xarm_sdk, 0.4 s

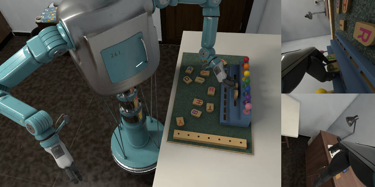R 367 -406 237, 0 0 -100, 100 0 0, 96, tips 15 -12 123, 21 106 124, 4 106 125. L 366 458 96, 68 51 -53, -69 69 -22, 20, tips 16 -23 124, 15 -71 126, 6 -45 65. Camera 861 -284 1086, -58 25 -77, 52 84 -12
right.set_servo_cartesian([366.5, -405.9, 236.8, -180.0, 0.0, 90.1])
right.set_gripper_position(850)
right.move_thumb(15.0, -12.0, 123.1)
right.move_index(21.2, 105.6, 124.3)
right.move_middle(4.0, 106.3, 125.3)
left.set_servo_cartesian([366.4, 458.3, 95.6, -157.5, 55.1, -116.5])
left.set_gripper_position(179)
left.move_thumb(15.5, -22.7, 124.4)
left.move_index(14.9, -70.9, 125.7)
left.move_middle(6.5, -44.8, 64.7)

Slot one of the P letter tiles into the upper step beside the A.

left.set_servo_cartesian([357.8, 453.7, 115.0, -158.5, 55.1, -117.3])
left.set_gripper_position(213)
left.move_thumb(15.5, -20.7, 124.4)
left.move_index(14.9, -72.9, 125.7)
left.move_middle(6.5, -44.8, 64.3)
